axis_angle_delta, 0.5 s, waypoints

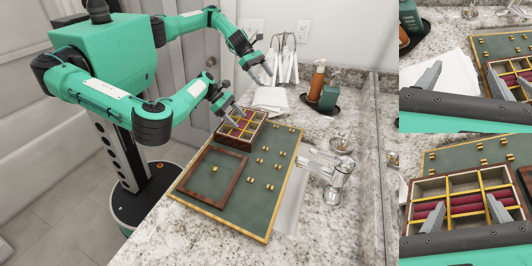R 574 105 74, 76 0 -64, 0 -100 0, 74. L 598 326 168, 74 -27 -62, -34 -94 0, 82. Base. Camera 822 -574 599, -43 65 -63, 86 50 -7

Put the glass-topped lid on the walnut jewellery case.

right position: 0.2 -4.4 3.5; rotation: 0.04 -0.13 0.99 5.4; gripper: 4.2
left position: 0.0 0.0 0.0; rotation: 1.00 0.08 -0.03 0.1
base: 0.0 0.0 0.0
